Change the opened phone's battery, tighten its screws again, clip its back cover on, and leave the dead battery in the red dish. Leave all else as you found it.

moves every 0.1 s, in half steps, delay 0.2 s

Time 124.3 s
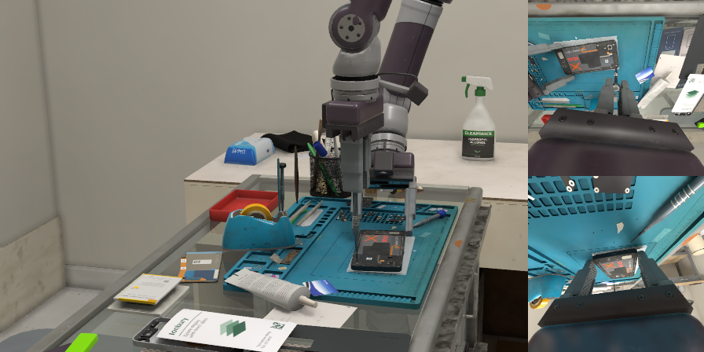C515 R544615588488580441598500480074e581507622 L531587556500600501434501425014e565469547

L504498500498612500500
L502498500500610500500
L502498500500610500500
L502498500500610502500
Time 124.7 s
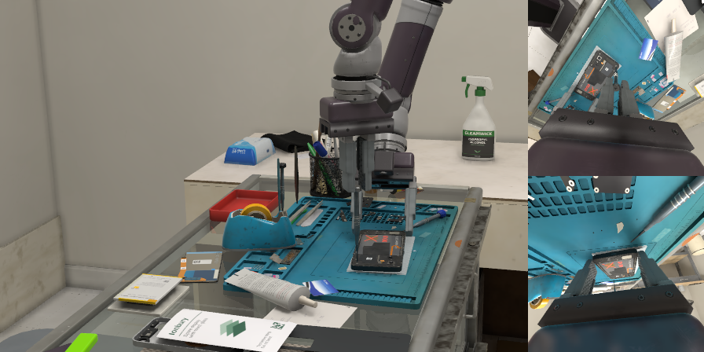C515 R544615588488580441598500480074e581507622 L531587556501600500400501496014e565469547

L502498500500612502500
L504498500500612500500
L504498500500612500500
L502498500500610500500
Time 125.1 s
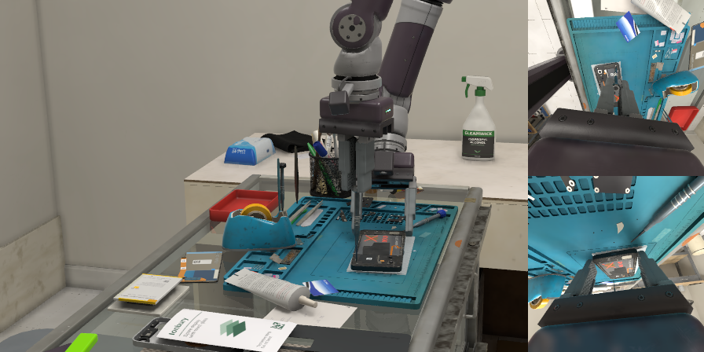C515 R544615588488580441598500480074e581507622 L531587556500600500428500569014e565469547

L502498500500602500500
L502498500500566500500
L502500500502526500500
hold
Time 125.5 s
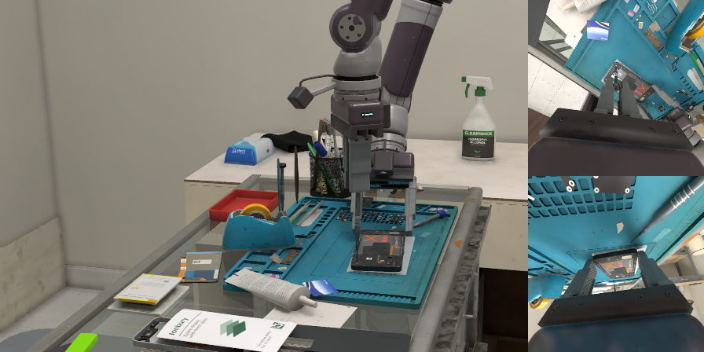C515 R544615588488580441598500480074e581507622 L531587556501600500497500600014e565469547

hold
hold
L504500502
L504502502
L504502500
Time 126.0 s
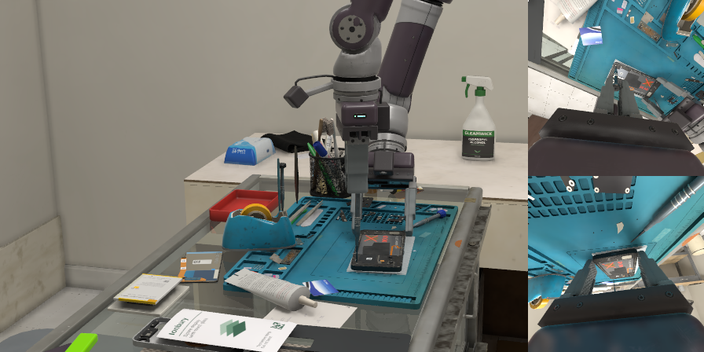C515 R544615588488580441598500480074e581507622 L531587556501600501499499600014e565470547

L502502500
hold
hold
L504498500
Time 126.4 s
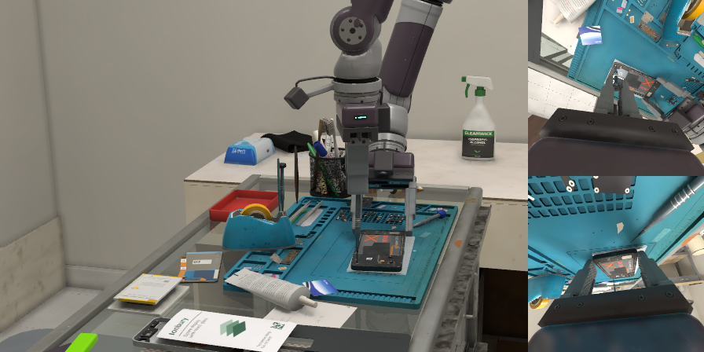C515 R544615588488580441598500480074e581507622 L531588556501600501499499600014e564470547

L504496500
L502496498
hold
L502498498
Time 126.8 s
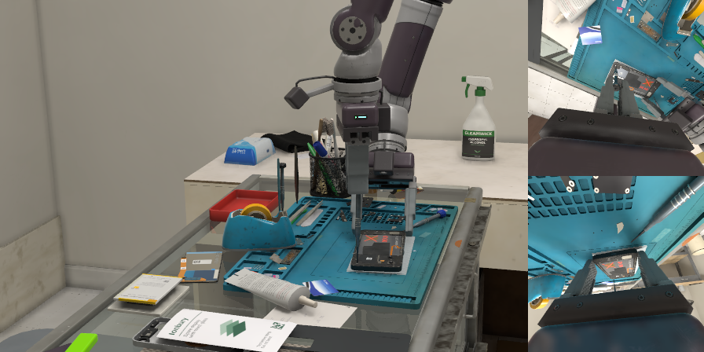C515 R544615588488580441598500480074e581507622 L531587556501600501499499600014e565470547

L504500498
L504502500
L502502500
hold
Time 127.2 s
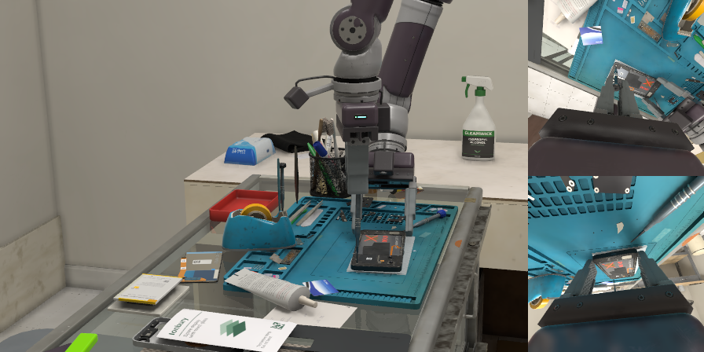C515 R544615588488580441598500480074e581507622 L531588556501600501499499600014e564470546

L502502500
Le489494507
hold
hold
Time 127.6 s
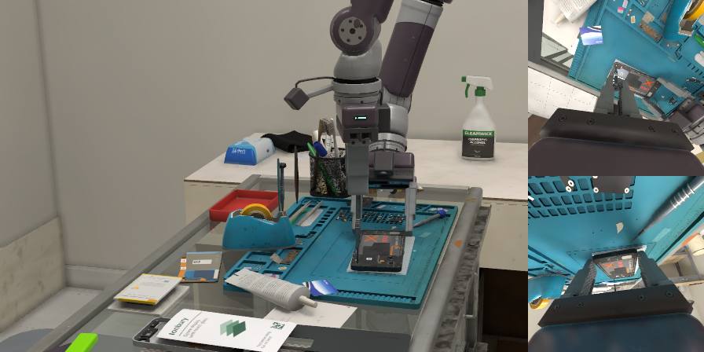C515 R544615588488580441598500480074e581507622 L531588556501600501499499600014e564470547

hold
hold
hold
L504502500500494500500
L504504500500488500500
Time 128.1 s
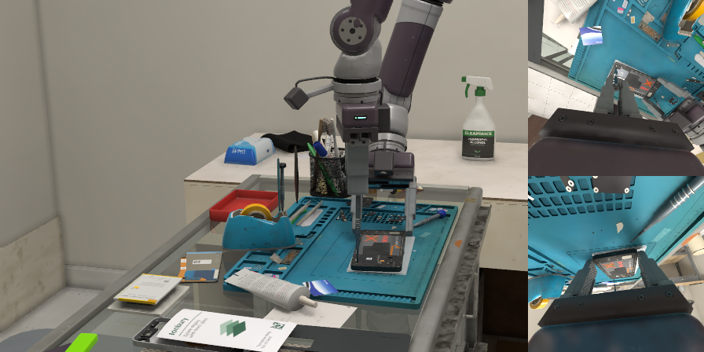C515 R544615588488580441598500480074e581507622 L531588556501600501499499600014e564470547

L504502500500484500500
L502502500500482500500
L502502500498478500500
L502502500498472500500
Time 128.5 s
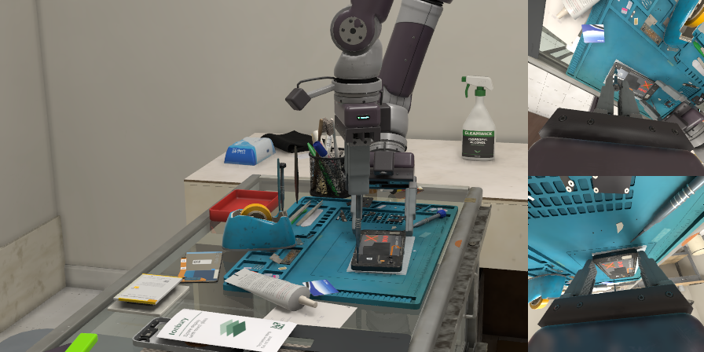C515 R544615588488580441598500480074e581507622 L531588556500600501489499599014e564470547

L504502500500466500500
L504502500500458500500
L504502500500448500500
L504502500500434500500
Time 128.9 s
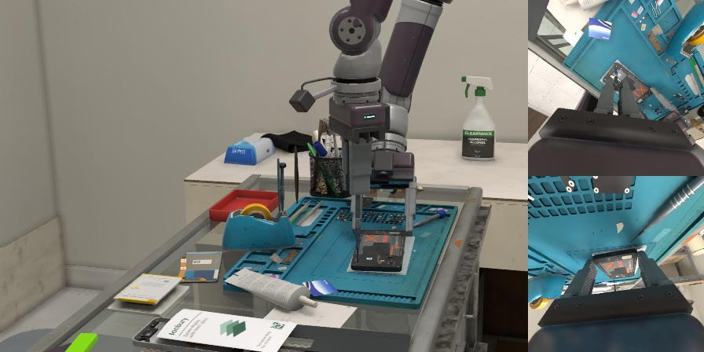C515 R544615588488580441598500480074e581507622 L531588556500600500465500594014e564470547

L504502500500412500500
L502502500500394500500
L502502500500388500500
L502502500500386500500
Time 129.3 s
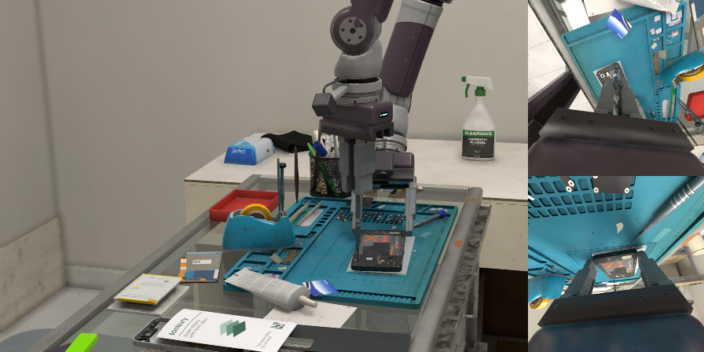C515 R544615588488580441598500480074e581507622 L531588556500600500418500558014e564470547

L502502500500384500500
L502502500500384500500
L502502500500384500500
L504502500500382500500
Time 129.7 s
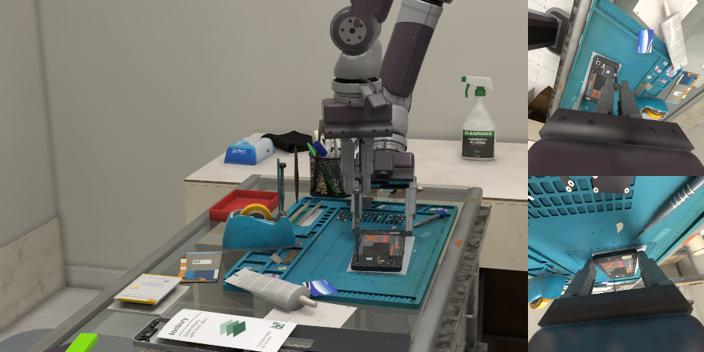C515 R544615588488580441598500480074e581507622 L531588556501600500402501479014e564470547

L504502500500384500500
L502502500500384500500
L502502500500384500500
L502502500500382500500
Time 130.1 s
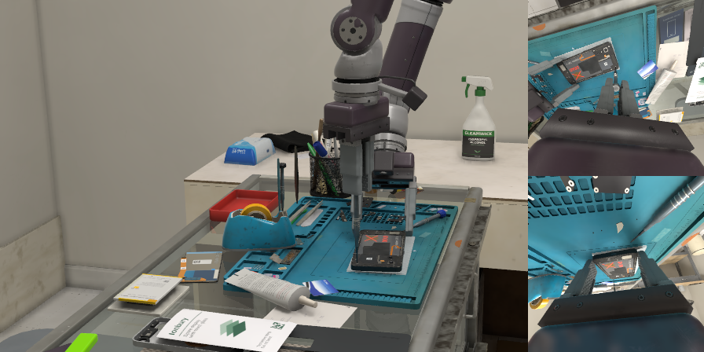C515 R544615588488580441598500480074e581507622 L531588556500600500449501414014e564470547

L504502500500382500500
L504502500500382500500
L502502500500384500500
L502502500500384500500
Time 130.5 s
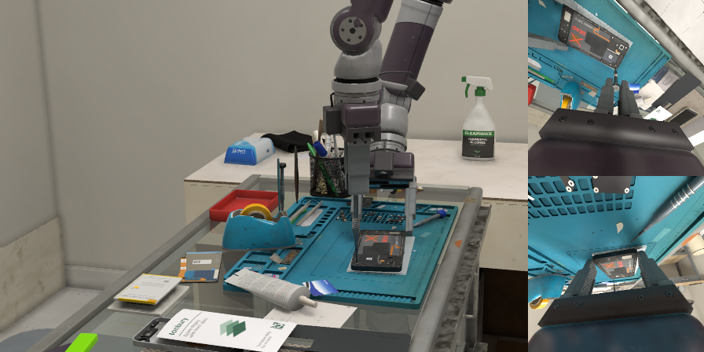C515 R544615588488580441598500480074e581507622 L531588556500600500530500405014e564469547

L502502500500384500500
L504502500500384500500
L504502500500382500500
L504502500500384500500
